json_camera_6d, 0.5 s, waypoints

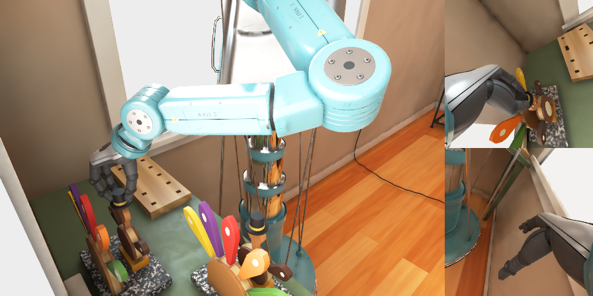R 167 -41 1344, 2 86 50, -99 9 -12, 96, tips 15 -12 123, 21 106 124, 4 106 125. L -202 89 617, 0 87 50, 94 17 -30, 18, tips 16 -29 124, 21 -61 126, 4 -62 126. Base. Camera 1336, -2 -86 -50
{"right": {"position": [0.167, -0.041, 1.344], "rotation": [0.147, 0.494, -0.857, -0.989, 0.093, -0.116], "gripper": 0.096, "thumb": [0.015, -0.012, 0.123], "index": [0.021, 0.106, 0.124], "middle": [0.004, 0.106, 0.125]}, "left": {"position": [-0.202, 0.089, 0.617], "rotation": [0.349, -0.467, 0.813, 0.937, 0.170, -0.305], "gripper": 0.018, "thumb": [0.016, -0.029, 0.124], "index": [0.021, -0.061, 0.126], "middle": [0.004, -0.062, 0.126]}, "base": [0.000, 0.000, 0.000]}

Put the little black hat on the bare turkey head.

{"right": {"position": [0.167, -0.041, 1.345], "rotation": [0.147, 0.494, -0.857, -0.989, 0.093, -0.116], "gripper": 0.096, "thumb": [0.015, -0.012, 0.123], "index": [0.021, 0.106, 0.124], "middle": [0.004, 0.106, 0.125]}, "left": {"position": [-0.201, 0.099, 0.623], "rotation": [0.349, -0.467, 0.813, 0.937, 0.170, -0.304], "gripper": 0.003, "thumb": [0.016, -0.041, 0.121], "index": [0.021, -0.054, 0.123], "middle": [0.004, -0.058, 0.124]}, "base": [0.000, 0.000, 0.000]}
